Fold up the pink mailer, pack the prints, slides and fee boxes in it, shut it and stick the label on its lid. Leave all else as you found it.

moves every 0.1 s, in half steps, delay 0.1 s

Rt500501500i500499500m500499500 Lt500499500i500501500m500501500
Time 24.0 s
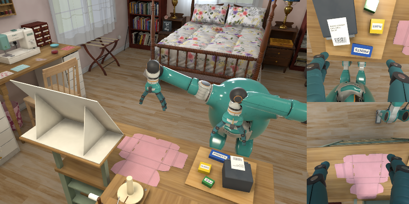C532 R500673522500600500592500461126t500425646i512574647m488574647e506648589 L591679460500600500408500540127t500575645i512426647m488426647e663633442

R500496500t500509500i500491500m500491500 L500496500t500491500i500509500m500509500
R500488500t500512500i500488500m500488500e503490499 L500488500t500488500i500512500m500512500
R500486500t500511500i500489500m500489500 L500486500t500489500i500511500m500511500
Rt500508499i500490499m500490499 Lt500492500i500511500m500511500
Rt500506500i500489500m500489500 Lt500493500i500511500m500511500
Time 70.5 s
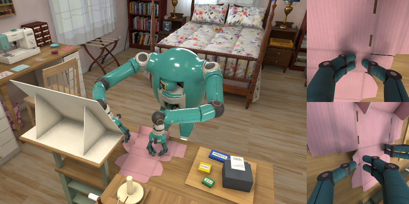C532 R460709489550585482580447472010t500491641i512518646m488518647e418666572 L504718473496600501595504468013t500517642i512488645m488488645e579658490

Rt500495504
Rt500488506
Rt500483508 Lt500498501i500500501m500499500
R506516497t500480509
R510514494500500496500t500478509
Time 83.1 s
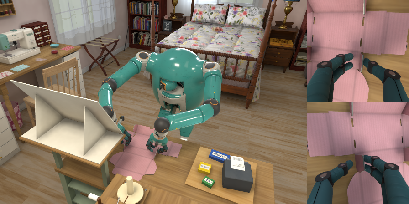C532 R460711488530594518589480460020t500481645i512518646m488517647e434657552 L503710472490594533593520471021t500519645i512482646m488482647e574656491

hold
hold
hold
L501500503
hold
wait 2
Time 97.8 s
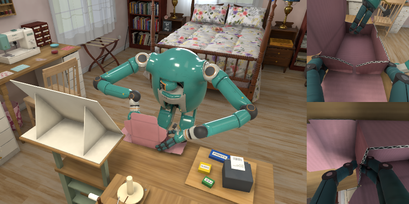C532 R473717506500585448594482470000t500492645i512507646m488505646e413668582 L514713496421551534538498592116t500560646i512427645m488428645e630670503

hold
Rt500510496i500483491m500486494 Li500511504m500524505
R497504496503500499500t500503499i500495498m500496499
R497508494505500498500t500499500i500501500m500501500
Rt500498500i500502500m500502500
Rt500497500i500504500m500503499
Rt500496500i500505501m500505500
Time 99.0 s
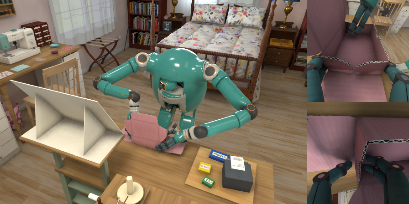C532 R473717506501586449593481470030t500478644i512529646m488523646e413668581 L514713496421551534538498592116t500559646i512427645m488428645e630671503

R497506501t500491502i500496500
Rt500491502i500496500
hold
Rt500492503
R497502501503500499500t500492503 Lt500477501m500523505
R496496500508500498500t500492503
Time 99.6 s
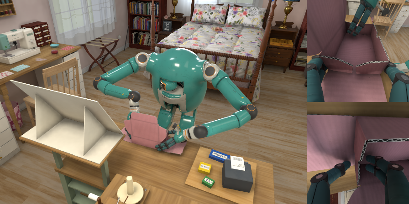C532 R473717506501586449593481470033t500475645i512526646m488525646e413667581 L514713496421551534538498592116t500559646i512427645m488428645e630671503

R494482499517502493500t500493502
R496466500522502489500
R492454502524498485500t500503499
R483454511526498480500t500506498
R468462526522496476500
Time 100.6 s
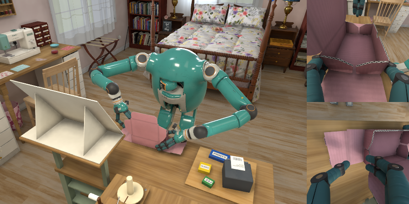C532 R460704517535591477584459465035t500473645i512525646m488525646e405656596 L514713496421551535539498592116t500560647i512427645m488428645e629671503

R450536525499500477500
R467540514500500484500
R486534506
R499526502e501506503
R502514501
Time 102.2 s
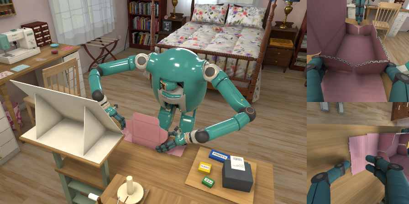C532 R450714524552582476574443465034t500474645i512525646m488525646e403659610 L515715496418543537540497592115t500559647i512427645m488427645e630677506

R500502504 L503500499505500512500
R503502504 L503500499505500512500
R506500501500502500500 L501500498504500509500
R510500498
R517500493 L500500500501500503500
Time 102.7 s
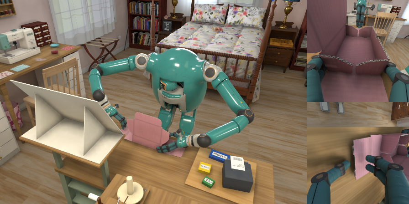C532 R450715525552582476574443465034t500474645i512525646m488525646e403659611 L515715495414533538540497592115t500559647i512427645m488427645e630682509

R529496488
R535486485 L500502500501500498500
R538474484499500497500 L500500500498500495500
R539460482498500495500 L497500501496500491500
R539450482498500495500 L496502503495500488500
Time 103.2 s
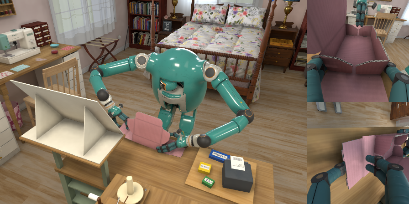C532 R459711521553581475573442465035t500473645i512525646m488525646e404660605 L515715495414535538540497592116t500559647i512427645m488427645e630681508

R538448484497500494500 L496502503494500486500
R538452484497500494500t500501500 L496500503494500486500
R531466485498500495500t500502500 L496500503495500488500t500475501m500519505
R520478488497500496500 L498502499
R509488496t500503500 L498502499497500496500
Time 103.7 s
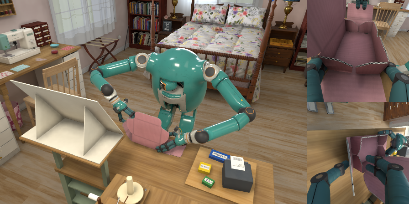C532 R468700517556579474571438466036t500472646i512525646m488525646e405659600 L515716496418545536540497592116t500559647i512426645m488427645e630676505

hold
R500500500t500504499
hold
Lt500482501i500508503m500514504
R501500498 Lt500494501i500503501m500505502
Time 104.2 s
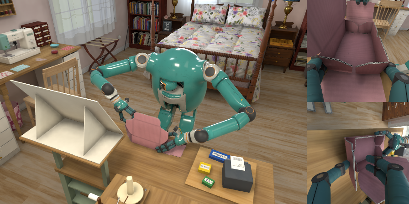C532 R469698516557578473570437466034t500474646i512525646m488525646e405659599 L514716496419546536540498592116t500559647i512426645m488427645e629675505

R504498497501500498500 Lt500501500i500499500m500499500
R510494494 L499502497t500502500i500498500m500498500
R520490488 Lt500501500i500498500m500498500
R534486482 L498500499t500499501
R544488478t500501500e511498458 Lt500500501i500499500m500508503
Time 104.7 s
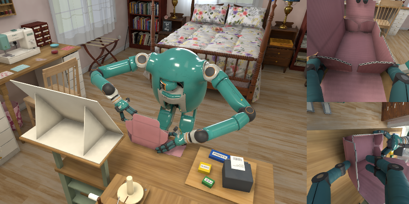C532 R471697515557577473570437466033t500475645i512525646m488525646e405660597 L514716496419546536539498592126t500564646i512421643m488423644e629675505

R548496478503498506500 Lt500494501i500504502m500513504
R547508480506498514500 Lt500485502i500511504m500517505
R544520481508500520500 Lt500478502i500517506m500519505
R542532481509500521500 Lt500481502i500514505m500517505
R533538486510500519500 Lt500485502i500508503m500515504
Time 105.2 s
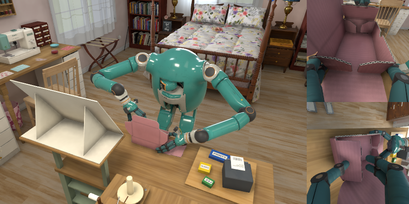C532 R483697509549584477576445464036t500472646i512525646m488525646e410659582 L515716495419547536539498592121t500563646i512423644m488427645e630675505

R520538492508500515500 Lt500491502i500501501m500512504
R505522498504500509500 Lt500496501i500497499m500509503
R492498502 Lt500498500i500496498m500506502
R474474511499502497500t500498501 Lt500499500i500496498m500504501
R458460519497500494500t500497501 Lt500499500m500502501
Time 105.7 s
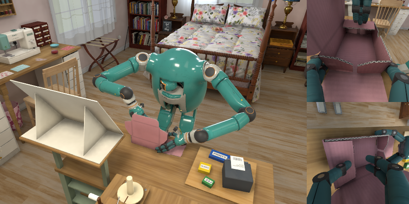C532 R486703507539590482582457462031t500477645i512525646m488525646e415660574 L514716496419547536539498592121t500563647i512423644m488428646e629676505

R442460528497500494500t500497501 Lt500495501i500502501m500505502
R426468533497500494500t500497501 Lt500490502i500507503m500509503
R417482537 Lt500486503i500510505m500512504
R414494538497500496500t500499500 Lm500512504
R420506534e477476576 Lt500487502i500507503
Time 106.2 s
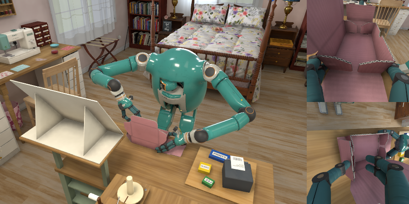C532 R470694515544588479579452462034t500474646i512525646m488525646e406654590 L514716496419546536539498592122t500564646i512423644m488427646e629676505

R431516531 Lt500490501i500504502m500510503
R452520522 Lt500494500i500501500m500507501
R470520513 Lt500496500i500498500m500506501
R486510506 Lt500498500m500505501
Lt500498500i500499500m500504501
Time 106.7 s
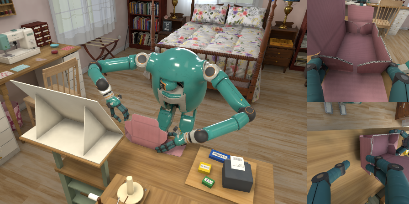C532 R453698523545587479578450463035t500473646i512525646m488525646e402650606 L514716496419546536539498592122t500564646i512422644m488428645e629675505

Lt500496501i500503501m500503501
hold
Lt500494501
R500502500 Lt500491502i500504502m500504502
R505510498 Lt500490502i500505502m500505502
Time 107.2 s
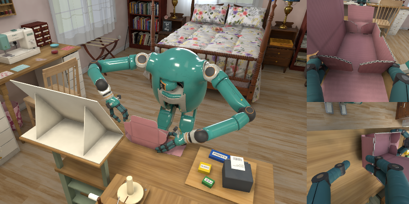C532 R453698523545587479578450463035t500473646i512525646m488525646e402650606 L514716496419546536540498592124t500565646i512421644m488427645e629675505

R511520497501500498500 Lt500490502m500506502
R525528491499500497500 Li500506503m500507502
R538532484 Lt500490501m500508502
R552526480499500497500
R559516475 Lt500492501m500507502
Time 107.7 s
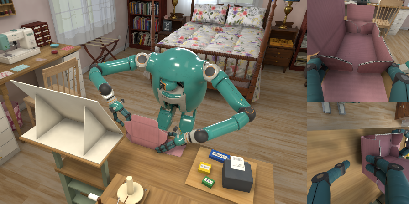C532 R460705520546586479578449463035t500473646i512525646m488525646e403654602 L514716496419546536540498592122t500563646i512422644m488428645e629675505

R560512473 Lt500493501i500504501m500506502
R556510476 Lt500494501i500502501m500505502
R547512480502500505500 Lt500495501
R539512482505500512500i500500501 Lt500496501i500501501
R529514488510500519500i500501501
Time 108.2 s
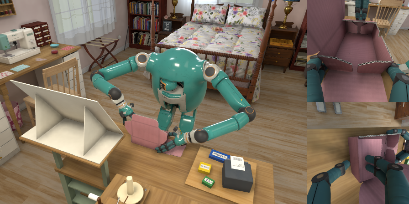C532 R474708514544587479579451463034t500473646i512524646m488525646e408661590 L514716496419547536540498592123t500564646i512422644m488427645e629675505

R520514492514500525500
R511514497513500530500
R505516498514500533500
R504520500516500534500e533482438 Lt500493501i500504501m500505501
R503524499518500534500
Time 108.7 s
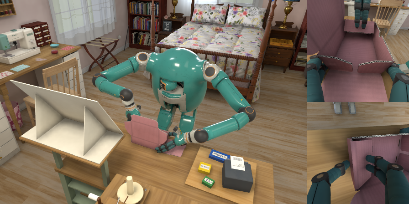C532 R477711512521597491588477458035t500473646i512526647m488525646e415659575 L514716496419546536539498592124t500564646i512421644m488427645e629675505

R501526498516500534500m500500501
R502524501513500530500
R501520503510500524500m500499501 Lt500492502m500506502
R500514500507500517500
hold
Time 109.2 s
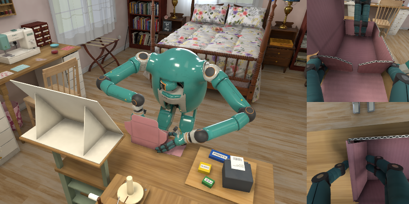C532 R477717512494600503590506457035t500473646i512526647m488526647e424657561 L514716496419546536540498592122t500564646i512422644m488427645e629676505

Ri500499500 Li500503502
hold
Rm500499499 Lt500491501i500504502
Rt500505500m500498499 Lt500492501
R498502499499500497500t500506500 Li500504502
R497502501498500495500t500506500m500499500 Lt500493501
R497502501496500491500t500506500 Lt500494501i500503501
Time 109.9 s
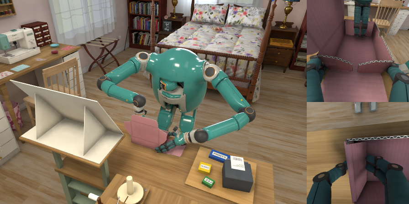C532 R477717512494600503590507457030t500478646i512525647m488525647e425658560 L514716496419546536540498592122t500564646i512422644m488427645e629676505

R496500500494500486500t500506500 Lm500505502
R493500501492500482500t500505498i500495499m500496499 Li500503501
R495500502489500478500t500512495i500488497m500488497 Li500502501
R495500502488500476500t500519491i500481494m500481494 Lt500493501i500503502m500506502
R495498502487500473500t500519491i500483494m500482494 Lt500492501i500504502m500507502
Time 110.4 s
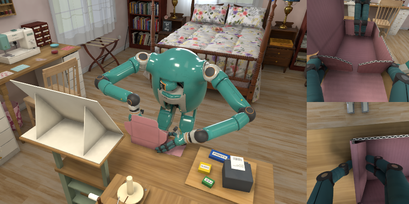C532 R476718513510599496590489457021t500484645i512522646m488522646e418660570 L514716495419546536539498592123t500564646i512422644m488427645e629675505

R495498502487500473500t500520491i500484494m500484494
R495498502487500473500t500518492i500484494m500484494 Lt500493501m500506502
R496496500487500473500 Li500504502
R498496499486500475500i500486495m500486495 Lt500494501
R500498500490500481500t500513495i500490497m500490497 Li500503501
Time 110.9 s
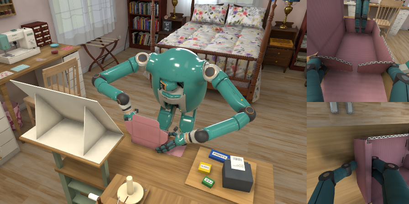C532 R475717513534593485584463460005t500491642i512513644m488514644e411663583 L515716495419546536539498592123t500564646i512421643m488427645e630675505

R500498500493500487500 Lt500495501i500504502
R501498498i500489496m500489496
Rm500488495
R504500497499500497500 Lt500494501
hold
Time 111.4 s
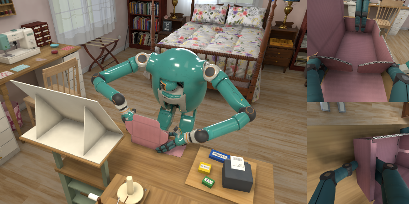C532 R475717513540590481581456462005t500492642i512514645m488515645e410664586 L515716495419546535539498592123t500564646i512421643m488427645e630675505

hold
R505498498503500504500t500511495
R507500499506500510500t500509496i500490495m500489495
R508500498510498519500t500508497i500491496m500490496
R509500496514498528500t500507497i500492496m500491496
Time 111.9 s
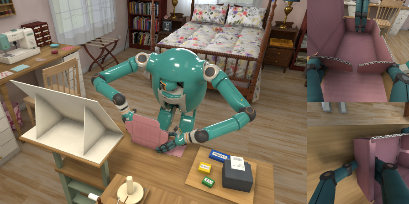C532 R475717513537591483582459461005t500492642i512514645m488514645e410664584 L515716495419546535539498592123t500564646i512421643m488427645e630675505

R509500496516500534500i500493497m500492497 Lt500495501m500505502
R509502496515500535500i500494498m500494498
R510502498516500538500i500495499m500495498
R510502498516500538500t500510496i500494498m500494498
R509504496517500536500t500511496
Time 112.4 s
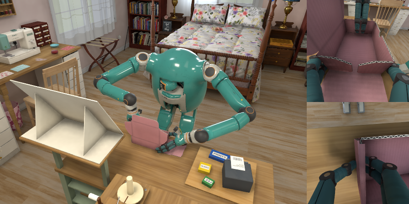C532 R475718513508600497590491458005t500490644i512512644m488512644e419660568 L515716495419547536539498592124t500564646i512421644m488427645e629675505

R508504498516500534500i500495499
R506502497512500524500t500512495i500496499e541486458
R505504498507500517500m500496499
Rt500513494
R503502499503500504500i500497499
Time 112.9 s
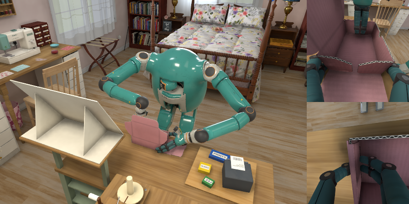C532 R476718513483598508589519458005t500489645i512511644m488511644e429657556 L515716495419547536539498592124t500564646i512421644m488427645e629675505

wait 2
Rt500510496i500498500m500497500 Lt500496501i500502501m500504501
Rt500503499i500499500m500499500 Lt500499500i500501500m500501500
Rt500499500i500501500m500501500 Lt500501500i500499499m500499500
Rt500498500i500502500m500502500 Lt500502500i500498498m500498500
Rt500498499i500503500m500503500 Lt500504501i500496498m500497501
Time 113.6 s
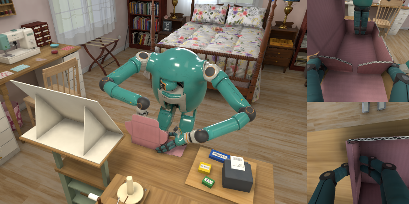C532 R476718512482598509589520458007t500487645i512511644m488511644e430657555 L515716495419547536539498592125t500565645i512421643m488425645e629675505

Lt500505501i500495498m500496500
Lt500513496i500490493m500492496
Ri500503501m500503501 Lt500512496i500494496m500495497
Lt500511496i500498499
Ri500503501m500503501 Lt500506497i500503502
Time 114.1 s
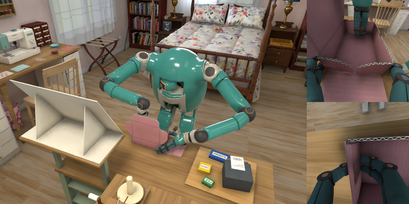C532 R476718512481598509588521458010t500485644i512512644m488512644e430657555 L514716496419546536540498592127t500577643i512412638m488418642e629675505

Ri500503501m500503501 Li500506504
hold
Ri500503501m500504501 Lt500501500
R500502500
Ri500504501
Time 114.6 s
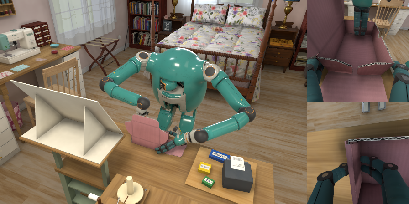C532 R476718512481598509588521458011t500485644i512513644m488513644e430657555 L514716496419547536540498592127t500583641i512417642m488418642e629675505

R498500499498500495500 L501500498
R497494496494498490500 L504498497
R496486495492498485500 L512494495
R495478497492500482500t500498501i500499501m500499501 L520490492500502500500
R496474500493500483500i500497500m500497500 L530484487
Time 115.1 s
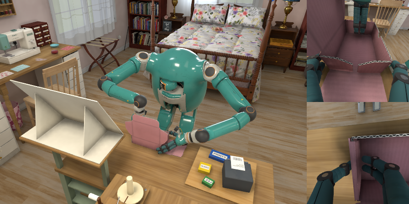C532 R476715512492600504590509458014t500485645i512516645m488516645e425656559 L517715494419547536540498592127t500583641i512418642m488418642e631674505

R496470498494500486500t500497501i500499501m500499501 L537482481498502499500e521478502
R496474498494500490500i500501501m500501501 L537480481497504501500e521476502
R498484499497500494500 L534480482
R499492502t500499500i500502501m500502501 L528486486
L518492492
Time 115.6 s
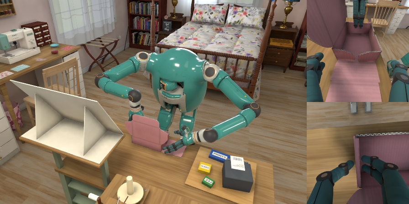C532 R475710511500600500591500458017t500482645i512516646m488516646e422655563 L525710490420547537542499591127t500583641i512418642m488418642e635670506

R500500500
L501500498
hold
L500500500
Lm500501500
Lt500499501i500501501m500502501
Lt500496502i500504502m500504502
Lt500494504i500507504m500506504
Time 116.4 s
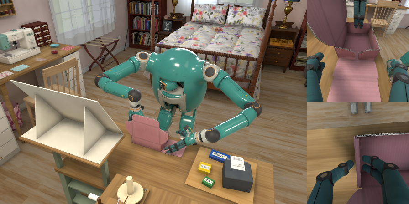C532 R475710512500600500591500458018t500482645i512517646m488517646e422655563 L527709489420547537542499591127t500583641i512418642m488419642e637669507

Lt500493504i500507504m500507504
Li500505503m500505503
hold
hold
hold
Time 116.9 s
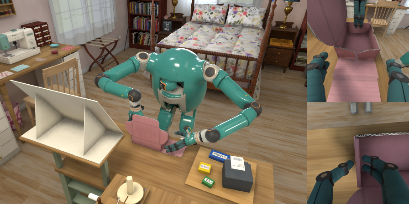C532 R475710512500600500591500458018t500482645i512517646m488517646e422655563 L527709489420547537542499591127t500575646i512426646m488426647e637669507

Rt500504500i500496500m500497500 L504500500496502500500t500496500i500505500m500504500
Rt500505500i500495500m500496500 L510498498491504500500t500488500i500512500m500512500
Rt500505500m500496500 L518498496488508501500i500512500
R499500497t500505500i500495500m500496500 L522498496484510500500t500491499i500511499m500510499
Rt500505500i500495500m500496500 L525498495479512500500t500493500i500511500m500511500
Rt500500499i500499500m500496500 L528496495478512502500t500494500i500512500m500511500
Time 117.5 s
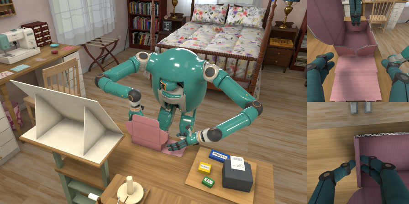C532 R475710511500600500591500458008t500487646i512512647m488513646e422655563 L531709488422550537547510588105t500562646i512441646m488440647e639667508

Rt500504498i500497498m500498499 L528496495479514500500t500494500i500513500m500512500
R500502500t500512494i500491495m500492496 L525496495479514500500t500494499i500512500m500511500
R498504499t500521490i500485493m500487493 L522496493477516501500t500493499i500512500m500512500
R498506499t500522489i500483493m500485493 L516498495475520500500t500492500i500512500m500512500
R500506500 L511496492475522500500t500491500i500512500m500512500
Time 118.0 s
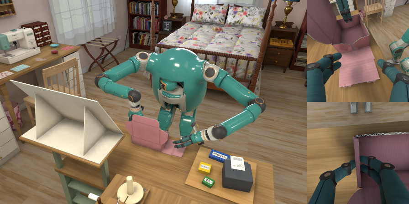C532 R475710511500600500591500458004t500489645i512510646m488511646e422655563 L538708487426556536557526578080t500553645i512457647m488455647e642664509

L506496492472524501500t500491500i500512500m500512500
R500506500 L502496492472526501500t500491500i500511500m500512500
L502494492473526499500t500490500i500505500m500505500
L505496491473526499500t500488500i500504500m500505500
L505496491472524501500t500488500m500503500e493488492
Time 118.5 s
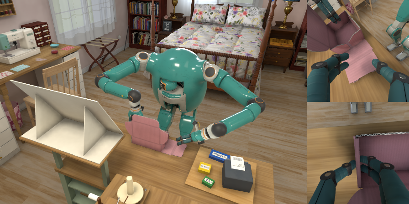C532 R475710511500600500591500458004t500490645i512510646m488511646e422655563 L540707485434566536573545551049t500538646i512473647m488472647e639663506

L504496493472524501500t500498500i500503500e495486493
L504496493472526501500t500493498i500508498m500509498
L504496493473526499500t500498500i500501500m500501500
L504494493473524499500t500491499i500504499m500505499
L504494493472524501500t500499501i500496501m500497501
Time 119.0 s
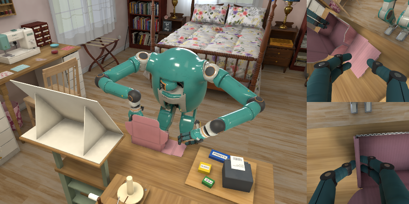C532 R475710511500600500591500458004t500490645i512510646m488511646e422655563 L541707483441574533581555522033t500528645i512479646m488478646e638661505

L505496491472526501500t500499501
L504498493473526499500
L503500495475524500500m500498500
L504506497480520503500
L503512499485516503500
